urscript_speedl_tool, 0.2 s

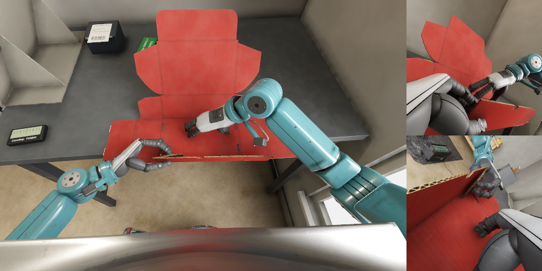R 16 504 305, -3 97 25, -100 -2 -5, 96, tips 14 -12 123, 22 105 125, 4 104 125. L -96 480 209, 96 25 -10, -16 22 -96, 9, tips 16 -36 122, 21 -59 123, 4 -62 123. Base. Camera 1368, 0 86 51, 100 0 0

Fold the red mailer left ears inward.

speedl(in_tool([0.000, 0.000, 0.000, 0.00, 0.00, 0.00]), a=5) # right
rq_move(27) # right
set_thumb([0.004, 0.005, 0.005]) # right
set_index([0.000, 0.000, 0.000]) # right
set_middle([0.000, 0.000, 0.000]) # right
speedl(in_tool([-0.031, 0.020, -0.130, 0.00, 0.00, 0.00]), a=5) # left
rq_move(237) # left
set_thumb([-0.001, -0.001, 0.000]) # left
set_index([-0.001, 0.001, 0.002]) # left
set_middle([0.000, 0.004, -0.007]) # left
set_base([0.000, 0.000, 0.00])
